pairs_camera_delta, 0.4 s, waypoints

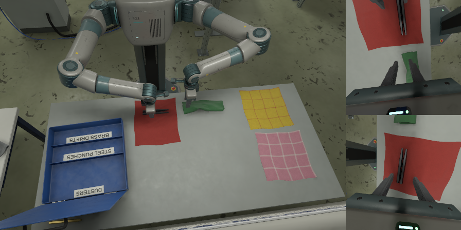R -125 -29 1225, -5 29 96, 10 95 -28, 70. L 82 -74 1198, -3 45 89, -11 -89 45, 38. Base. Camera 2045, 4 -45 -89

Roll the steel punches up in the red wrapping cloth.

R: position x=+3 y=-1 z=+0 | L: position x=+3 y=-1 z=+1 rotation rx=+0.0 ry=-0.3 rz=+0.1 | base forward=+0 left=-15 turn_left=+0.0
